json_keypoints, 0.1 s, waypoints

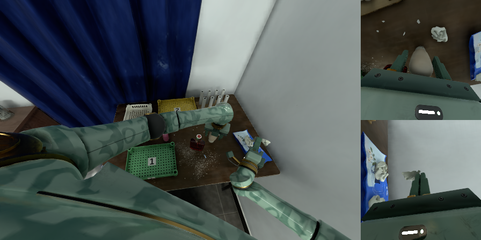R 507 -193 142, 97 -19 12, -9 16 98, 2. L 508 -2 51, 5 -1 -100, 4 -100 1, 63. Base. Head 24 53. Camera 127 30 637, 56 24 -79, 40 -92 0
{"right": {"points": [390.5, -169.7, 127.4, 508.3, -194.4, 131.0, 506.4, -190.9, 152.5]}, "left": {"points": [501.4, -0.3, 170.9, 509.4, -43.2, 51.6, 506.1, 40.1, 50.6]}, "base": [0.0, 0.0, 0.000], "head": [0.414, 0.918]}

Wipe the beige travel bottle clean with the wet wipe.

{"right": {"points": [397.7, -161.6, 159.7, 509.6, -198.8, 134.7, 511.6, -201.1, 156.7]}, "left": {"points": [501.4, -0.2, 230.9, 509.5, -43.2, 111.6, 506.0, 40.1, 110.5]}, "head": [0.410, 0.917]}
